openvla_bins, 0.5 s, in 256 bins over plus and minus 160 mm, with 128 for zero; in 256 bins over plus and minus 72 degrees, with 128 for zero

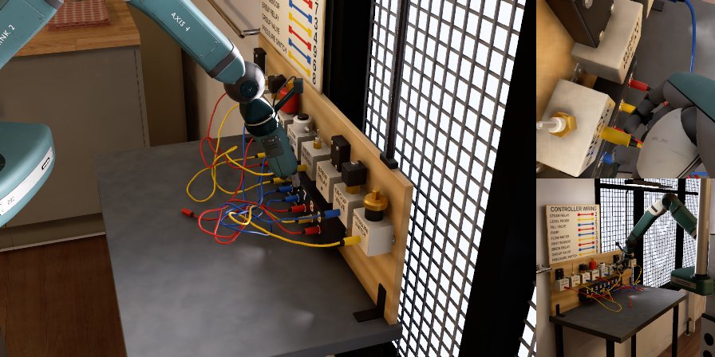R 56 -20 1341, 31 25 92, 18 93 -32, 8, tips 16 31 107, 18 64 107, 7 44 65. Base. Camera 808, 0 -87 -50

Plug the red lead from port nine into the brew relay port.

67 115 105 115 104 104 29 128 128 128 128 128 128 128 128 133 128 128 128
